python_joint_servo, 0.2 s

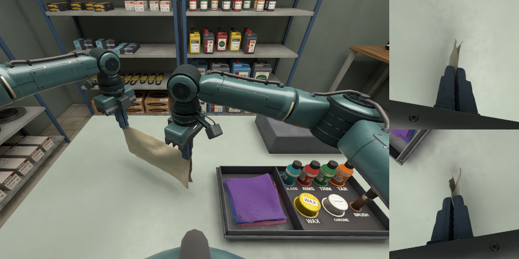R joints 86 11 -81 92 86 -97 21, 428 22 195, 0 1 -100, -85 52 1, 3. L joints 98 36 -101 72 97 -88 -86, 564 243 193, -1 2 -100, 85 -52 -2, 2. Torso joints 428. Base. Head 0 40. Camera 114 0 546, 77 0 -64, 0 -100 0
right.servo_j([1.494, 0.197, -1.419, 1.601, 1.505, -1.697, 0.370])
right.gripper.move(0.003)
left.servo_j([1.712, 0.626, -1.757, 1.257, 1.698, -1.531, -1.500])
left.gripper.move(0.002)
torso.move(0.428)
base.move(0.000, 0.000, 0.000)
head.move(0.000, 0.697)

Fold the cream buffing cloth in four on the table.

right.servo_j([1.481, 0.184, -1.415, 1.644, 1.507, -1.694, 0.512])
left.servo_j([1.721, 0.608, -1.782, 1.239, 1.712, -1.526, -1.591])
left.gripper.move(0.003)
torso.move(0.429)
head.move(0.000, 0.698)
